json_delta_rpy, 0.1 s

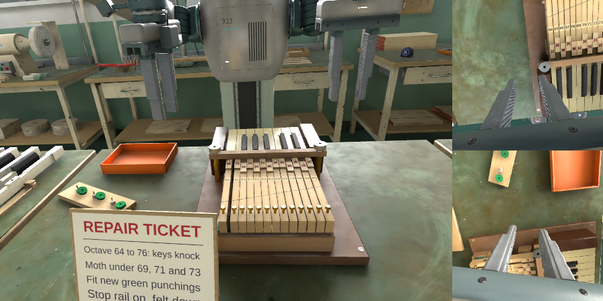R 622 -169 187, 0 0 -100, -95 30 0, 40. L 614 195 202, 0 0 -100, 0 -100 0, 40. Camera 1178 0 372, -89 -8 -45, -6 100 -7

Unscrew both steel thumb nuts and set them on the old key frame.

{"right": {"position": {"x": -2.5, "y": 14.9, "z": -7.0}, "rotation": {"roll": -0.2, "pitch": -0.1, "yaw": -11.1}}, "left": {"position": {"x": -0.3, "y": -7.2, "z": -11.4}}}
